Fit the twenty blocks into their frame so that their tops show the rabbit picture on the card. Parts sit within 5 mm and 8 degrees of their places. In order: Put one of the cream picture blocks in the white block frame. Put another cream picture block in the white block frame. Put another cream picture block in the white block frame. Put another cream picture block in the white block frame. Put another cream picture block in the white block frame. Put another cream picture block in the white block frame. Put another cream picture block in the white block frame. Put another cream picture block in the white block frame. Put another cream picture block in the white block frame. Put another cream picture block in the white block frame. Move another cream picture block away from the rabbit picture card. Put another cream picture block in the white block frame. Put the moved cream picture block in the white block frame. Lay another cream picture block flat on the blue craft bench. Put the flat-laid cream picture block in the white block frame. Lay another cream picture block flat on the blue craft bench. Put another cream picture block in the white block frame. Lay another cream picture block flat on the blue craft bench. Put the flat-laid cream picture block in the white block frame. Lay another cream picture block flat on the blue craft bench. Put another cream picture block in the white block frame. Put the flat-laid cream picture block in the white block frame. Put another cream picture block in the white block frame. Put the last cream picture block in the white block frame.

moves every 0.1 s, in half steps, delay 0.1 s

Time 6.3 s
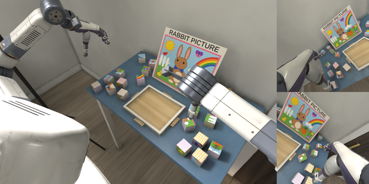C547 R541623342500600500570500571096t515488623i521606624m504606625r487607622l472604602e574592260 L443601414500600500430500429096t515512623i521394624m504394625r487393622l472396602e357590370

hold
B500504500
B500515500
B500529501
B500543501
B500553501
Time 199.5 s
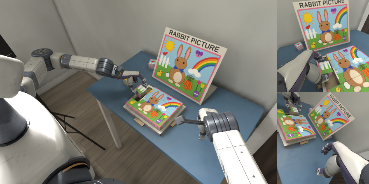C547 R544651335500600501525499597054t515513624i524581625m507582625r490540566l478539559e536592229 L485665408539584462430500429040t515481624i523427626m506427625r490458556l478458551e369620427

L496512502486500487500
L500510500
L498510501
hold
hold
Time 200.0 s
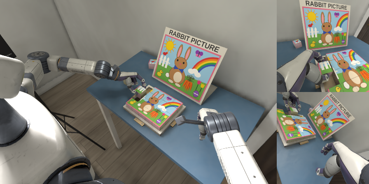C547 R544651335500600501525499597054t515513624i524581625m507582625r490540566l478539559e536592229 L484667408546577455430500429040t515481624i523427626m506427625r490458556l478458551e363623425

hold
L505502493
L508502485
L509504482
L507502487
L505504493
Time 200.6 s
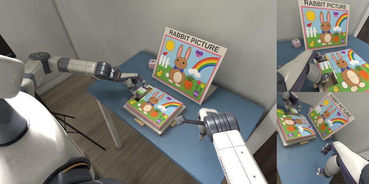C547 R544651335500600501525499597054t515513624i524581625m507582625r490540566l478539559e537592229 L486668406546577455430500429040t515481624i523427626m506427625r490458556l478458551e365624425

L501504497
L498510501
L496514502
L498516501
L500516500
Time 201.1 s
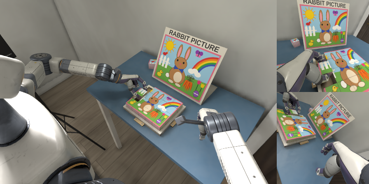C547 R544651335500600501525499597054t515513624i524581625m507582625r490540566l478539559e537592229 L486670405546577455430500429040t515481624i523427626m506427625r490458556l478458551e365625425

L502514499
L500512500
hold
hold
hold
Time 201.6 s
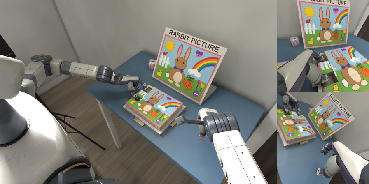C547 R544651335500600501525499597054t515513624i524581625m507582625r490540566l478539559e537592229 L486673405546577455430500429040t515481624i523427626m506427625r490458556l478458551e365627425

Lt500490498i500505499m500506498
Lt501500500i500501500m500501500
Lt500502500i500498500m500498500
Lt500504500i500495500m500496500
Lt500505500i500492500m500492500r500501502l500501501
Lt500505500m500494500r501503503l500501504
Lt500502500i500497500r500501506l500501503
Lr500501504l501501505
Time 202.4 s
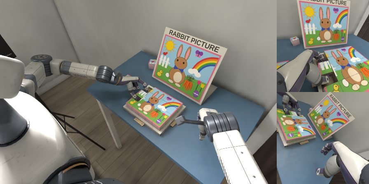C547 R544651335500600501525499597054t515513624i524581625m507582625r490540566l478539559e536592229 L486673406546577455430500429053t515488624i524419626m506420625r490459558l478459552e365627425

Lt500499500r500500503
Lr500500502l500500503
L503496501496500505500r500500502l500500502
L507490501485500515500r500500502
L510482502476500524500r500500502
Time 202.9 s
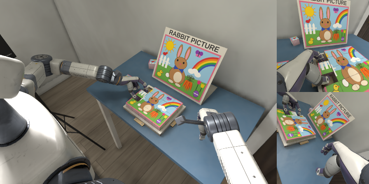C547 R544651335500600501525499597054t515513624i524581625m507582625r490540566l478539559e537592229 L486672406544577453430497429054t515488624i524419626m506419625r490460564l478460558e366625425

L512478501472500528500r500500502l501500501
L505480493475500525500
L492490484
L480496479l500501501e489490501
L474500477
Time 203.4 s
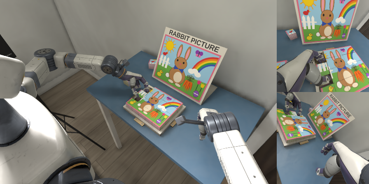C547 R544651335500600501525500597054t515513624i524581625m507582625r490540566l478539559e537592229 L486669403531574440433473431054t515488624i524419626m506419625r490460566l479460559e371620427

L477500478
L481502481
L488500486
L494500492
L499500498
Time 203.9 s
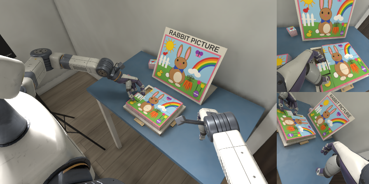C547 R544651335500600501525499597054t515513624i524581625m507582625r490540566l478539559e536592229 L481668399532574440433473431054t515488624i524419626m506419625r490460566l479461560e368620427

L506496506
L509492509
L506486508
L504482516504500503500
L505474536509496504500
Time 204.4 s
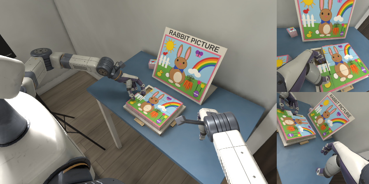C547 R544651335500600501525499597054t515513624i524581625m507582625r490540566l478539559e536592229 L482667400531574440433473431054t515488624i524419626m506419625r490460566l479461560e368619427

L511476569518492509500
L519486603525488514500
L526494626532486517500e540470508
L535496638535482520500
L540496640536480522500
